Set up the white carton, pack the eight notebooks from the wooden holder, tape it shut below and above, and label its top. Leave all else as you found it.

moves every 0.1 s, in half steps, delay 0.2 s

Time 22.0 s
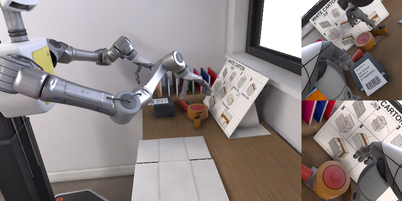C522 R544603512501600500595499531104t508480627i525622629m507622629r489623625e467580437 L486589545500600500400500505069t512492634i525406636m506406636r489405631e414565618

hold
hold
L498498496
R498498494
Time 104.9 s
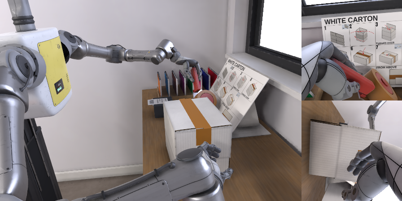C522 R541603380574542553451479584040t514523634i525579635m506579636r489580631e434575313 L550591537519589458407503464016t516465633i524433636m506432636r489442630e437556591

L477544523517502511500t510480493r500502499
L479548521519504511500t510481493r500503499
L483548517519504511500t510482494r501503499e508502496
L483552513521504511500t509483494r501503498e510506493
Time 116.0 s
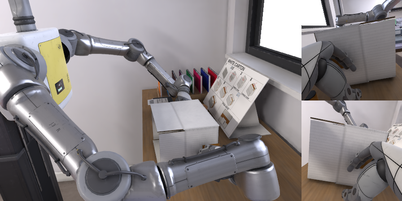C522 R531620396454579541512460591050t514522634i525579635m507598637r489579631e470575340 L521620489463578450470541586049t514478634i524421636m507404637r489420632e469548569

Rm500485498 Lm499514498
R496496500500500496500m500493499 L498496500502500494500m500507499
R494486502502500472500 L496486500504500470500
R494476500507500443500e453506451 L494476500505500446500
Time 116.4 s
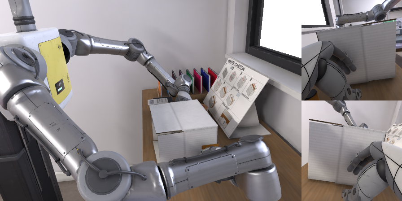C522 R531620396455579541512460591041t514522634i525579635m507580635r489579631e469575339 L521620489464579451470541586041t514478634i524421636m506420635r489420632e469548569

R492470498508500429500 L490470501506500432500
R490472499508500427500 L490472501508500427500
R492474500510500429500 L494476498508500427500
R494476502510500429500 L496478498506500430500
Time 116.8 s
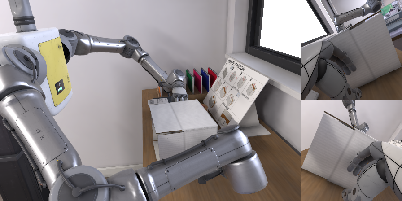C522 R531615396500589545489455589040t514522634i525579635m506579635r489579631e457577328 L522615489509589456493545589040t514478634i524421636m506421635r489420632e458545580

R496480502510500429500 L496480498506500430500
R494480502510500429500 L494480498506500430500
R494482500508500429500e434538496 L494480498506500430500
R496482500508502429500e436542504 L494482498506500430500
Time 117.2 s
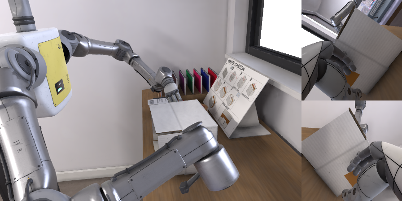C522 R532610396538578550469460586040t514522634i525579635m506579635r489579631e442584323 L523611489547578459513540591040t514478634i524421636m506421635r489420632e445553588

R496484502510500429500e439550516 L496486498506500430500
R498486502508500433500 L498488500506500434500
R500492500505500458500 L500492500503500458500
L500498500501498482500
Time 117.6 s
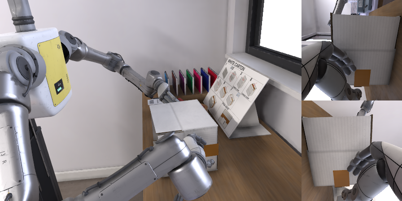C522 R533606397571547553453476585040t514522634i525579635m506579635r489579631e429593325 L524606489579548462530524592040t514478634i524421636m506421635r489420632e430572587

R500500500500500498500
hold
hold
hold
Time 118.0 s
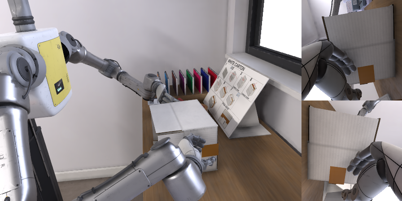C522 R534605397574542553451479585040t514522634i525579635m506579635r489579631e427595327 L524605489583542463531521593040t514478634i524421636m506421635r489420632e427576586

L496498500
L496498500
hold
hold
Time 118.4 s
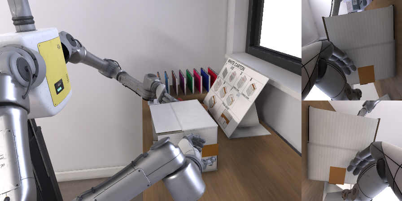C522 R533605397574542553451479585040t514522634i525579635m506579635r489579631e427595327 L524605489583542463531521593040t514478634i524421636m506421635r489420632e427576586

R497498512 L499498486
R496498526 L500498474
R494498532 L500498470
R494498530 L500498472
R495496518 L499496482
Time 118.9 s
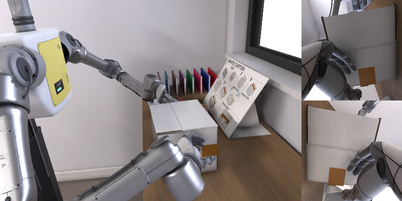C522 R533605400574542553451479585040t514522634i525579635m506579635r489579631e428596328 L524605486583542463531521593040t514478634i524421636m506421635r489420632e429577584

R497494510 L499492490m500495501
R498482508500502504500m501508501 L500480492500500504500m500493501
R500468508498502508500m500510502 L502466492501500510500m500491501
R504460508495502520500m500511502 L506460494499500520500m500490501
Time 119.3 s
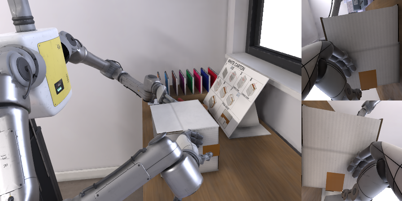C522 R533605402573542554451478584037t514522634i525579635m506572634r489579631e429595328 L524604483583541462532522592037t514478634i524421636m506427635r489422632e431576584

R511462509494502530500m500513502 L510462493498498532500m500489501
R513472509494502536500m500514501 L514472493498498538500m500488501r499499500
R513480509494502536500m500515501 L514480495498498538500m501487501
R513486511494502536500m500516502 L514486495500498538500m501485501r499498499
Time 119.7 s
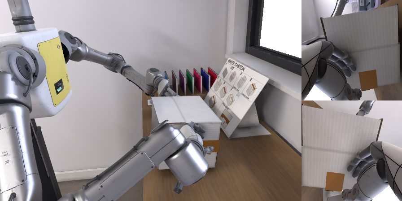C522 R534598402565554553455471584037t514522634i525579635m507572635r489579631e436588324 L526598483574554460528529591037t514477634i524421636m506427634r489421632e440561588

R511490511492502537500m500517502 L514488493500498538500m501485502
R511494511492502539500m500518502 L512492493500500538500m500485502r501500500
R511496511492500539500m500518502 L511496491500500538500m500484502
R511500511492500537500m500519502 L511500491500500538500m500483502
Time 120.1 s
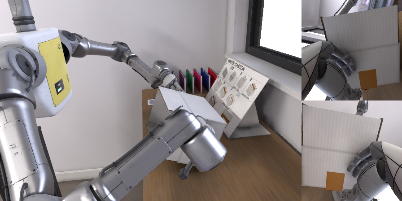C522 R537596402546573551465461585038t514522634i525579635m506574634r489579631e446581324 L529596484555573458517539590038t514477634i524421636m507426634r488421631e449547587

R511504511492500537500m500519502 L511504491500500538500m500482502
R509508513492502537500m500520502e549472519 L511508491500500538500m500482502
R509510513494500538500m500521502e549472521 L511510491500500538500m500481502
R509514511494500536500e550478527 L509512489500500538500
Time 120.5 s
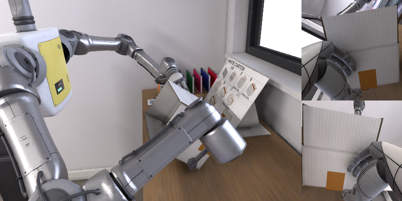C522 R539598403524584549476456587038t514522634i525579635m506575634r489579631e456576327 L531598484533583456506545589038t514477634i524421636m506425634r489421631e457539583

R509518513492500537500m501522502 L509516489500500538500m500481502
R507520514492498537500 L509520489500500538500m500480502
R507522514492498539500m501523502 L507524490500502538500
R505526514492498539500 L505526490500502538500m501479502
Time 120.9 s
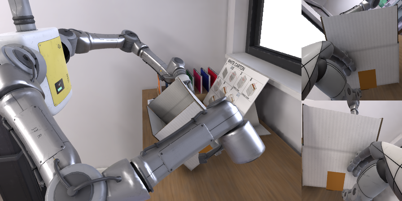C522 R541602403504588547487454588038t514522634i525579635m506576634r489579631e464572332 L532601485513588454495547588038t514477634i524421636m506424634r489421631e464537577

R505528514492498537500m500523503 L505528490500502538500
R505530514494498536500m500523503 L505532488498502538500m501479503
R503534514494498536500m500524502 L503534488498502538500m501478503
R501546514492498537500 L503544488500502538500
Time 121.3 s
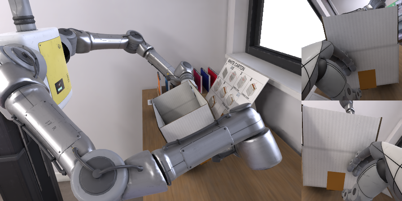C522 R542608403480587545500454589039t514523634i525579635m506577635r489579631e472571340 L533608485489587452482546587039t514477634i524421636m506423635r489421631e471539569

R501554514492498535500 L501552488500504536500
R499548514494498524500 L499550486500504526500
R495538516497496514500 L497538486501504514500m500478502
R493522514496496506500m501522502 L495522486502502506500
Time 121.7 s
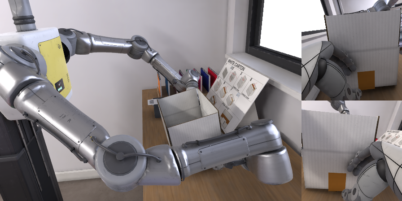C522 R543619402457579543513458590040t514523634i525579635m506579635r489579631e480570351 L534619485466579449470542586039t514477634i524421636m507422636r489421631e476548558

R493512512 L493510488
R494510500 L492510500
R495510486m500519502 L493510514e509502487
R497504480m499514501 L493506522
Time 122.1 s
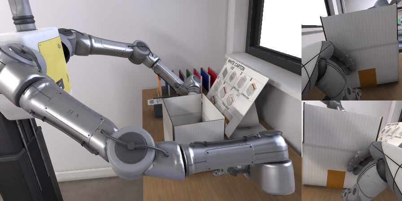C522 R543621402455578543514458590042t514523634i525579635m507582636r489579631e482569355 L534621485465578449469542585041t514477634i524421636m507420636r489421631e476551557

R499498478m499506500 L493498522m499492500
R497494484m499495500 L493494516m499502499
Rm500484499 Lm500515499
R494496500m500483498 Lm500517498
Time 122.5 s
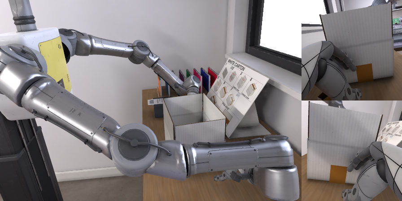C522 R543622397454578542513459591050t514522634i525579635m507598637r489579631e484568356 L533622490463579450470541586050t514477634i524421636m506402637r489421631e476549558

Lm500513499
Rm500495499 Lm500506499
hold
hold
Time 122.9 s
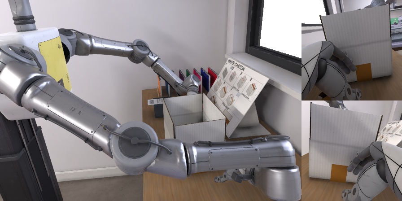C522 R543622397454579541512460591041t514522634i525579635m507580636r489579631e484567356 L533622490463579450470540586041t514478634i524421636m506420636r489421631e476549558

hold
R494496500
hold
hold
hold
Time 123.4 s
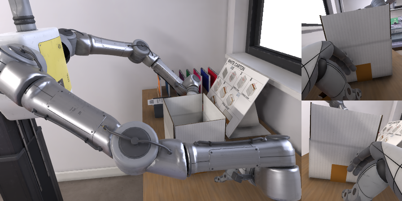C522 R543622397454579541512460591040t514522634i525579635m507579636r489579631e484568356 L533622490463579451470540586040t514478634i524421636m506421635r489421631e476549558

R496474472t501504500i500497500m500496500r500496500 L498456502502482492500t500503500i500497500m500497500r500497500
R499450444500500498500t501505500i500495500m500495500r500495500 L498412504503464482500
R493430448497504488500t500501500i501500500m500499500e480470429 L496388506503458476500
R484426471493506478500t501509498i500496499m500497499 L494392506503458476500
R479424483488508471500t500501500i500499500m500499500 L499400514503456476500
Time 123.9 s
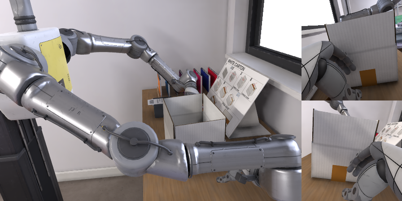C522 R544614389457581540512461591033t514526634i525575635m506575636r489574631e481564347 L534608491482583447458542580046t514480634i524419636m506418635r489418631e467538573

R481422491488508467500t501508498i499495499m500497499 L503408524505454476500
R482416497488508465500t501513497i499492499m500495499 L508420536509450481500
R480412499488510465500t500498500i500501500m500500501 L511430543513446487500
R480408499488510465500t499493502m500502501 L513440553516444493500
